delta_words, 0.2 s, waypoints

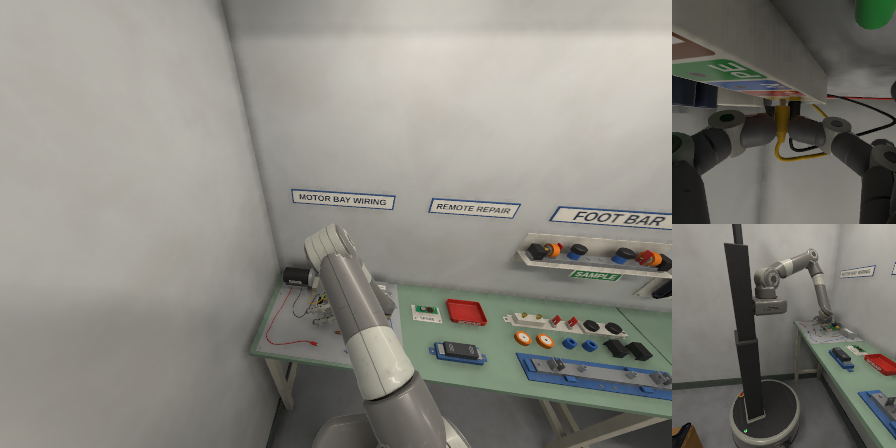R -41 849 590, -72 52 47, -54 1 -84, 8, tips 0 -18 158, 30 95 176, 0 13 161, -30 95 176. Base. Camera 1741, 0 60 80, 100 0 0

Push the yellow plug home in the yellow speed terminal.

R left 3 up 7 away 2 open 10t500495500i500514492m500507500r500514492 B500500500
